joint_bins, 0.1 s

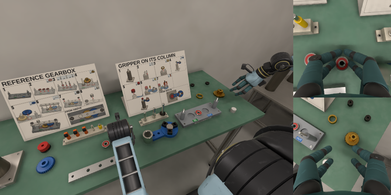R joints 53 88 -64 127 -102 53 -82, 448 -284 109, 41 26 -88, 54 -84 0, 46, tips 19 -32 131, 19 31 131, -19 31 131, -19 -31 131. L joints -11 33 16 116 -141 81 -93, 455 389 24, 48 -5 -88, -9 -100 0, 2, tips 19 11 127, 19 -7 126, -19 -24 131, -19 23 131. Torso joints 655. Base. Camera 71 406 588, 70 -27 -66, -38 -93 -3

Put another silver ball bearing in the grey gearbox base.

128 128 128 128 128 128 128 106 128 128 128 128 128 128 128 128 128 128 128 128 128 128 128 128 128 128 128 0 128 128 128 128 127 129 128 128 128 128 128 128 128 128 128 128
